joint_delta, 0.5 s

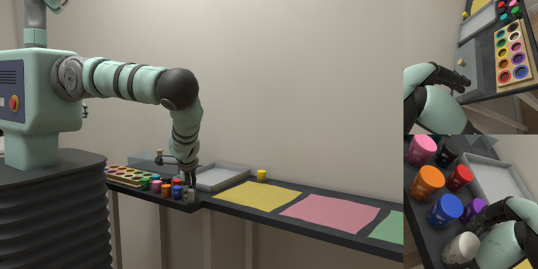R joints 5 90 -44 127 40 -27 46, 314 -327 33, -1 0 -100, 86 51 0, 48, tips 13 9 104, 18 69 105, 4 70 105. L joints 3 48 29 137 132 -127 27, 301 312 233, 0 0 -100, -58 82 0, 81, tips 13 10 103, 18 -89 104, 3 -90 105. Torso joints 286. Base. Camera -512 -1113 429, 74 65 -18, 66 -75 -2

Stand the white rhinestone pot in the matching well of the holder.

R500500500500500500500482t500509500i500490500m500491500
